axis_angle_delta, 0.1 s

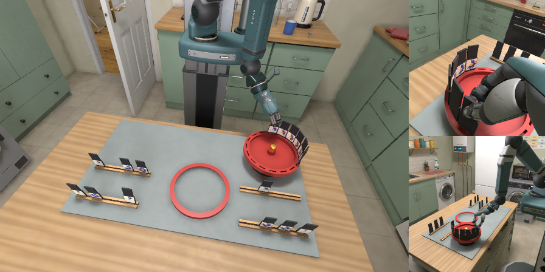R 362 346 958, -9 49 -87, 98 20 2, 0, tips 15 40 125, 21 56 126, 4 52 126. Base. Camera 1002 129 1479, -69 -7 -72, -15 99 5

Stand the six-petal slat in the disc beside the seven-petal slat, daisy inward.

position: 0.0 0.7 0.0; rotation: 0.75 0.36 -0.56 3.1; thumb: -0.1 1.1 -0.4; index: 0.0 -0.7 -0.2; middle: 0.1 -0.3 -0.2
base: 0.0 0.0 0.0
